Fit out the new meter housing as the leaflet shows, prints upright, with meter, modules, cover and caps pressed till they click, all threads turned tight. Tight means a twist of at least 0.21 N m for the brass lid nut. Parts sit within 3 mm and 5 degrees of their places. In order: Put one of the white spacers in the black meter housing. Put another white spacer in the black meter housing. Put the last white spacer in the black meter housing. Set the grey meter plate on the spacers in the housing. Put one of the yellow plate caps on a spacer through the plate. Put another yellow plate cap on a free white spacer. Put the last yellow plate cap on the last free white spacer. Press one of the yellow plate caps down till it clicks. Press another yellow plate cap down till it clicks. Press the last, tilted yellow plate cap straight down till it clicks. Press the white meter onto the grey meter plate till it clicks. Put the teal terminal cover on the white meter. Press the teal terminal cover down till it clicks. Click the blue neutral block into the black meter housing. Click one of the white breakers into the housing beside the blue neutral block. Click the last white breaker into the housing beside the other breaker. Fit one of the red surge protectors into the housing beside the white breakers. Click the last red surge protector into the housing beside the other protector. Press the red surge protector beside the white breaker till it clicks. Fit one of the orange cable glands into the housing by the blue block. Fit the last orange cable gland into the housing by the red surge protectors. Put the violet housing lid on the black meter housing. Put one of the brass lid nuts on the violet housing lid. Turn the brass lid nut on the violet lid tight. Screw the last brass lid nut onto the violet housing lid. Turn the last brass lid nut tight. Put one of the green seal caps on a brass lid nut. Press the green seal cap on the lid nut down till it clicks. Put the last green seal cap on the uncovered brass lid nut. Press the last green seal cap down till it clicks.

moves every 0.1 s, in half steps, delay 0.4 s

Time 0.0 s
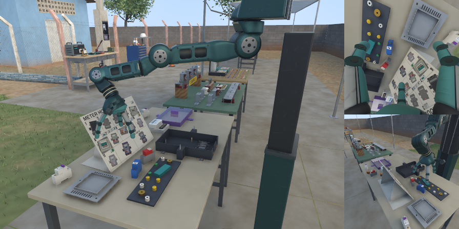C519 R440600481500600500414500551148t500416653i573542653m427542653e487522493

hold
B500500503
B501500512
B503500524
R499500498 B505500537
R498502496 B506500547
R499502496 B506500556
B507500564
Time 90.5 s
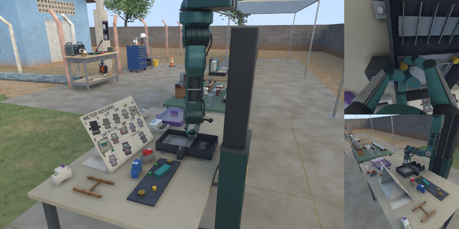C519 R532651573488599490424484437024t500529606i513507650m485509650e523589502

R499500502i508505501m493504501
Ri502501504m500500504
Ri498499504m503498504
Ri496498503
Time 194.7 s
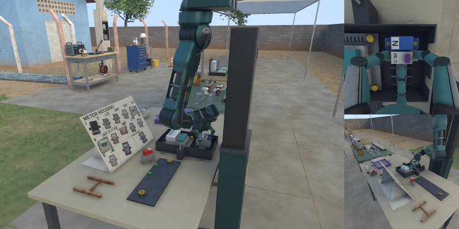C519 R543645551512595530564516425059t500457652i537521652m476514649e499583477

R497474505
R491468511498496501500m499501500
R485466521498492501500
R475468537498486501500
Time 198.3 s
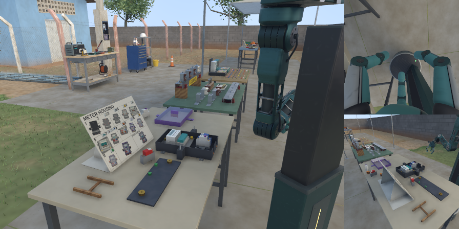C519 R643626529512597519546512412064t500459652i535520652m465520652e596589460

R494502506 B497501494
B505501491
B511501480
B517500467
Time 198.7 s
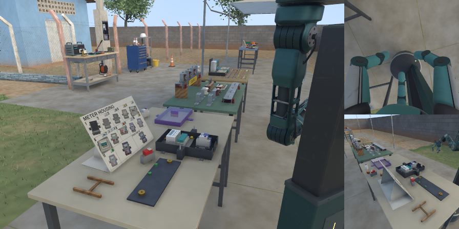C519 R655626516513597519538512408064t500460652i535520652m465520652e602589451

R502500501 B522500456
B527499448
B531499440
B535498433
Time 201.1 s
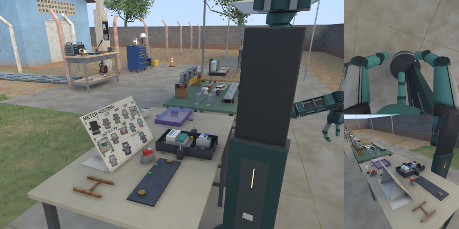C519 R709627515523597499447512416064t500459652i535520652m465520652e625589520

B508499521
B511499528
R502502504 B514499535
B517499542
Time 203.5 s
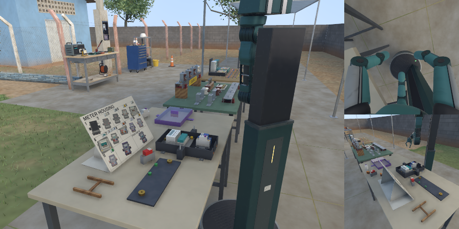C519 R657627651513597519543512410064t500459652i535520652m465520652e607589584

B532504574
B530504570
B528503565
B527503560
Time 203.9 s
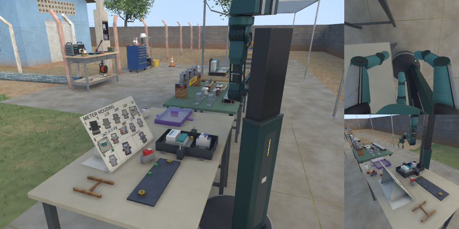C519 R625627672508597521564512424064t500459652i535520652m465520652e594589594

B525503557
B523503553
B520502547
B518502542
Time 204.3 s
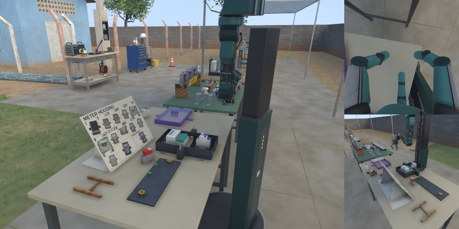C519 R594627683503597522578511439064t500459652i535520652m465520652e581589600

B516502538
B514502533
R502498499 B512502527
B509502521
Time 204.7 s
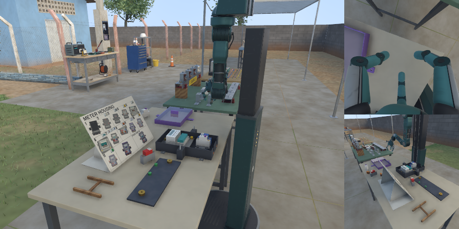C519 R571627686500597523587511452064t500459652i535520652m465520652e570589603

R503500501 B506502515
B503502509
hold
hold
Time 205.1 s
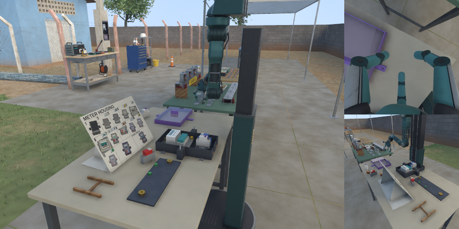C519 R557626687498597523591512459064t500459652i535520652m465520652e564589604

hold
hold
hold
hold
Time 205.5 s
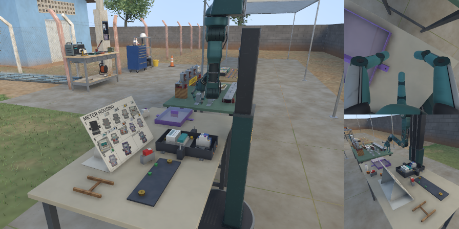C519 R556627687497597523591512460064t500459652i535520652m465520652e563589604

hold
hold
R483502499 B500500500
R458504498498496501500
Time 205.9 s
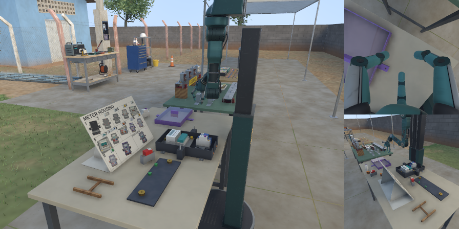C519 R555627687497597523591512461064t500459652i535520652m465520652e563589604

R430504496498490501500
R407506494498484501500
R388508493498478501500
R379510492498476501500
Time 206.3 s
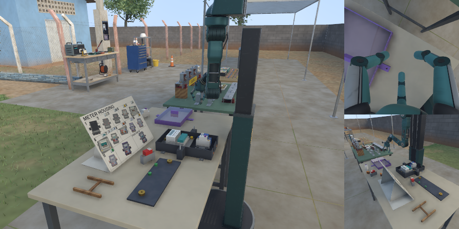C519 R551627687497598522592512462064t500460652i535520652m465520652e563589604

R374510491498474499500
R373508494498474499500
R371508494496476501500
R372510492496476501500
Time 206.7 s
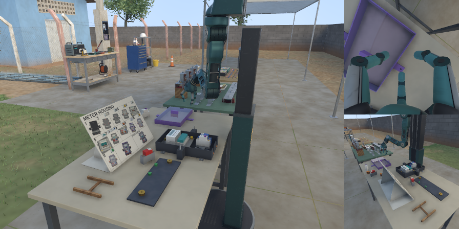C519 R528629685494598520596510476064t500460652i535520652m465520652e561589606

R371510492498474501500
R371508494498474501500
R371508494498476501500
R373508494498476501500
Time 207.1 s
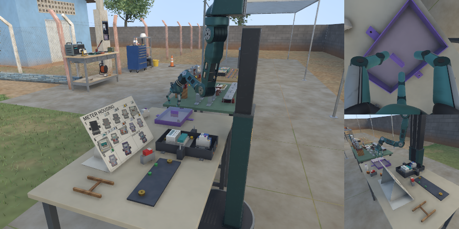C519 R500631683493598516599509494064t500460652i535520652m465520652e553587615

R377510494498476499500
R384508495498476499500
R411504495498482501500
R441502499499488502500
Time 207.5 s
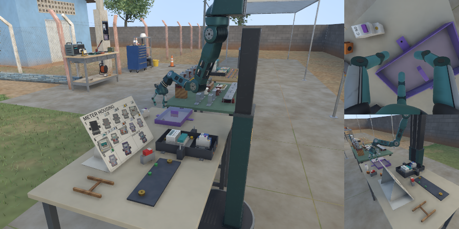C519 R472633681491599513599507512064t500460652i535520652m465520652e538581626

R468502499
R484500501501496502500
R494500500
R496498501500498500500
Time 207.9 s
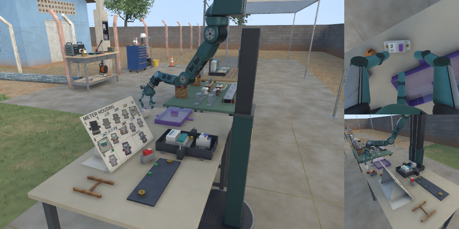C519 R453635679491599510596506526064t500459652i535520652m465520652e524572633

hold
hold
hold
R504504501
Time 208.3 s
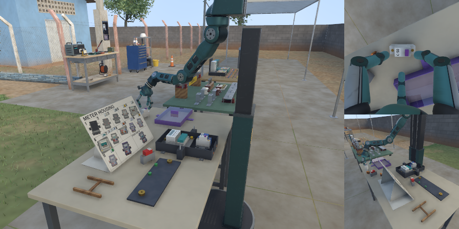C519 R450635679490599510596507528064t500460652i535520652m465520652e522570634

R505510503498498501500
R505518503
R501522502500500500500
R500528500
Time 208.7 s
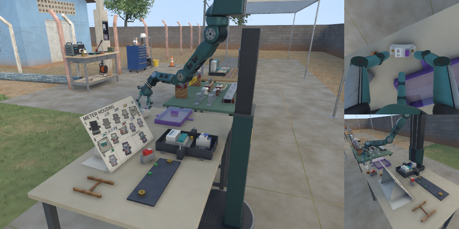C519 R450635679490599510596507528064t500459652i535520652m465520652e522570635

R499526498
R499526498
R500524500
R501516502
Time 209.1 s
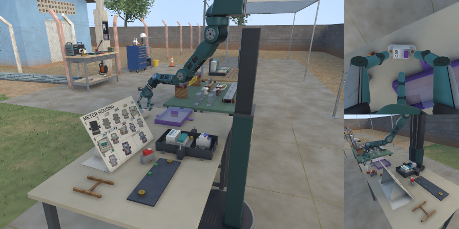C519 R451640680490599509596507528064t500459652i535520652m465520652e521568636

R500508500
R500502500
hold
hold
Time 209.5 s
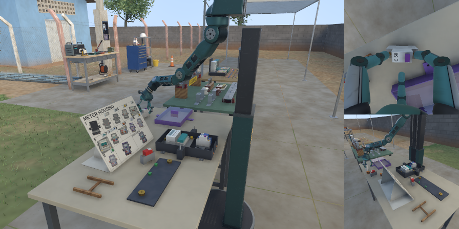C519 R451645680490599509596507528064t500460652i535520652m465520652e519567637

Rt500505500i495497500m505497500
Rt500511500i490495500m510494500
Rt500511500i490494500m510494500
Rt500502499i497498499m503498499
Rt500507497i489494496m509495496
Rt500515494i480488491m517490492
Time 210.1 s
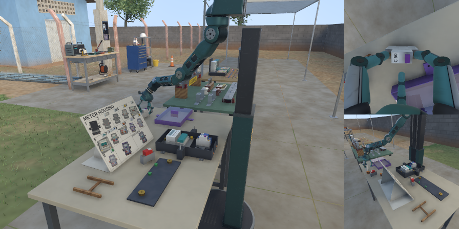C519 R451645680490599509596507528060t500462652i533519652m467519652e519567637

Rt500519493i476486489m520488490
Ri478487490m514492493
R495496497501496498500t500521493i476486489m508495496
R490490495507486494500m503499500
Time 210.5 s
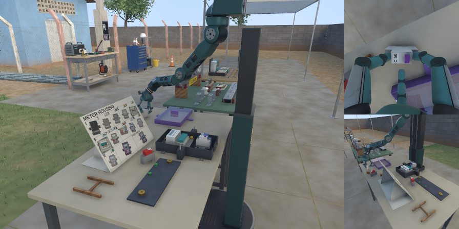C519 R451645680490599509596507528045t500467652i528516652m477513650e519567637

R482482489513472488500t500520493
R474476483520456484500
R469468478528444481500
R465464475534436480500
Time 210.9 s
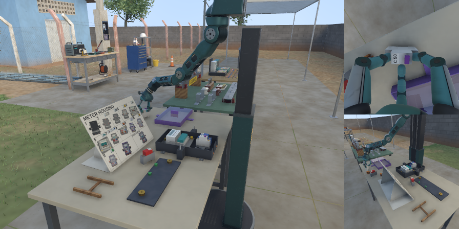C519 R450645679491599510595505531031t500468652i528516652m494503642e518566637

R465462473537432483500
R465462473538430489500
R469464474538428493500
R470464476539428497500
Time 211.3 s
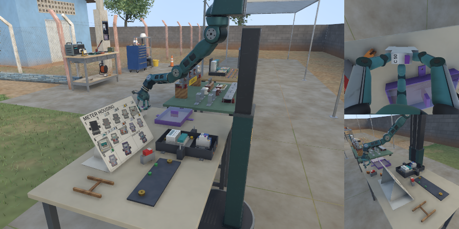C519 R445639676497597526578486561030t500468652i528516652m495503643e511562634

R473468479535442504500
R476474482523462514500
R484482488510486520500
R494492495496512522500
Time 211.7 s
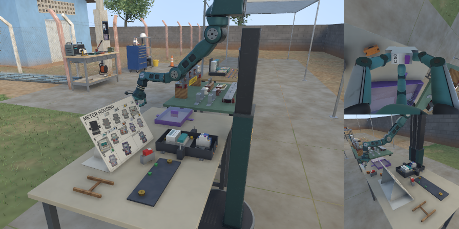C519 R437631671484586548536460584030t500468652i528516652m495503643e511567625

R500500500491520517500
R500500500495512510500
hold
hold
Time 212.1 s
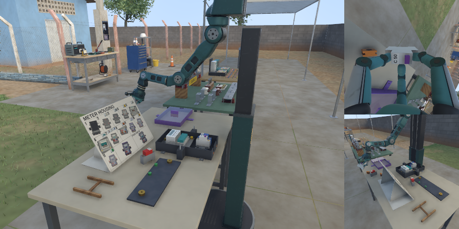C519 R432625667464576554522450584030t500468652i528516652m495503643e517572621

hold
B497500500
B488500500
B476500500
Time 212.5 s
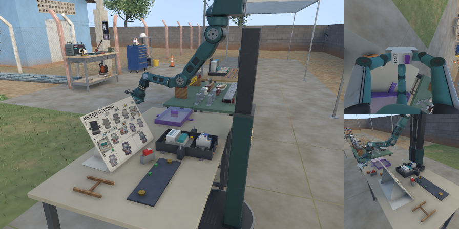C519 R432626667463575554532455584030t500468652i528516652m495503643e518573621

B463500502
B453500503
B445500503
B440500502
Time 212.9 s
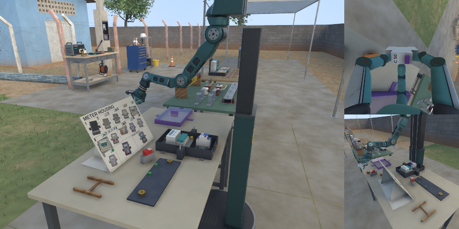C519 R436627667464576554532455584030t500468652i528516652m495503643e523573619

B437500502
B437500501
B440500501
B446500501
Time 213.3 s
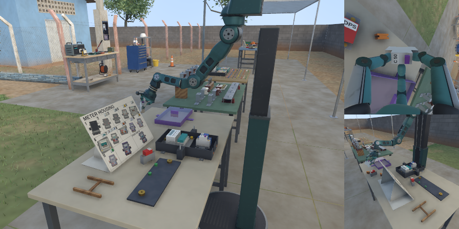C519 R458625657463575554532455584030t500468652i528516652m495503643e544573610

B455500501
B465500500
B476500500
B489500500
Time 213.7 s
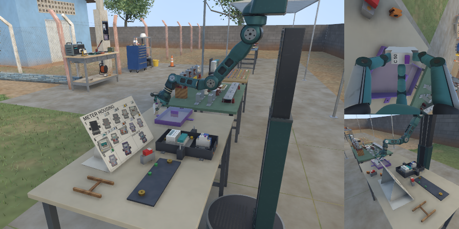C519 R483625647463575554531455584030t500468652i528516652m495503643e568573601

hold
hold
hold
hold
